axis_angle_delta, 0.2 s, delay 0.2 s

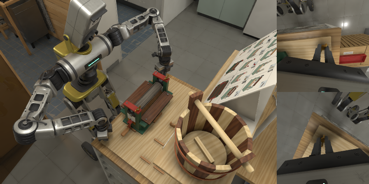R 357 -202 924, 0 0 -100, -72 69 1, 13. L 333 347 922, -1 0 -100, 30 96 0, 13. Base. Camera 819 -457 1932, -41 47 -79, 77 64 -2

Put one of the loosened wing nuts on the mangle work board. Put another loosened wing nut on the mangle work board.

right position: 0.0 0.0 -0.8; rotation: -0.19 -0.63 -0.76 0.8; gripper: 0.0
left position: 0.1 0.0 -0.7; rotation: 0.26 -0.92 0.30 0.2; gripper: 0.0
base: 0.0 0.0 0.0
